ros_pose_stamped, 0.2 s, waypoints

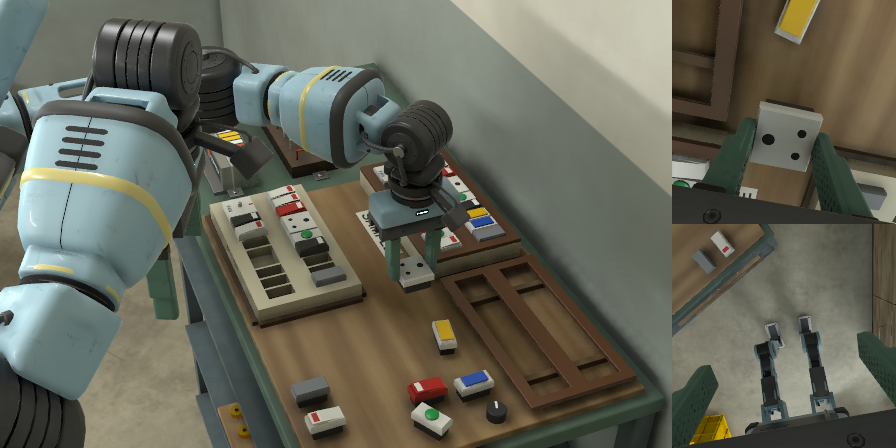R 428 -62 359, 0 0 -100, 0 -100 0, 110. L 653 274 85, 0 0 -100, -91 -41 0, 44. Base. Camera 628 -751 934, -6 79 -60, 100 6 -2
right_pose: {position: {x: 0.4279, y: -0.0622, z: 0.3587}, orientation: {x: -1.000, y: 0.001, z: -0.001, w: 0.002}}
right_gripper: {position: 0.1100}
left_pose: {position: {x: 0.6525, y: 0.2740, z: 0.0849}, orientation: {x: 0.839, y: -0.545, z: 0.003, w: 0.001}}
left_gripper: {position: 0.0437}
base: {forward: 0.0000, left: 0.0000, turn_left: 0.000}

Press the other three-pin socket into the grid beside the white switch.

right_pose: {position: {x: 0.4276, y: -0.0619, z: 0.3588}, orientation: {x: -1.000, y: 0.001, z: -0.002, w: 0.002}}
left_pose: {position: {x: 0.6043, y: 0.2884, z: 0.0925}, orientation: {x: 0.839, y: -0.544, z: 0.001, w: 0.003}}
left_gripper: {position: 0.0337}
